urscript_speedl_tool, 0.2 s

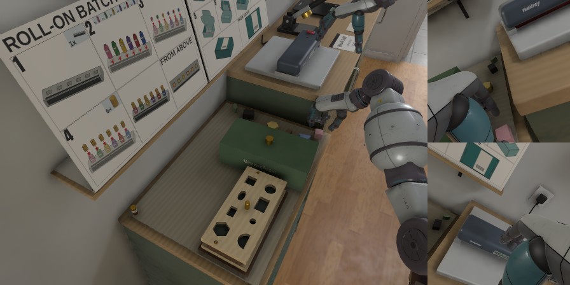R 426 499 988, -3 100 2, -78 -4 63, 119, tips 21 -14 152, 30 130 154, 6 130 155. L 371 718 806, 0 99 11, 94 4 -33, 29, tips 21 -24 153, 22 -93 155, 9 -54 93. Camera 783, -1 70 71, 100 2 0

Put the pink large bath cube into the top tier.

speedl(in_tool([-0.001, 0.000, 0.000, 0.00, 0.00, 0.00]), a=5) # right
rq_move(0) # right
set_thumb([0.000, 0.000, 0.000]) # right
set_index([0.000, 0.000, 0.000]) # right
set_middle([0.000, 0.000, 0.000]) # right
speedl(in_tool([-0.011, 0.000, 0.028, 0.01, -0.01, -0.04]), a=5) # left
rq_move(192) # left
set_thumb([0.000, 0.000, 0.000]) # left
set_index([0.000, 0.000, 0.000]) # left
set_middle([0.000, 0.000, 0.000]) # left
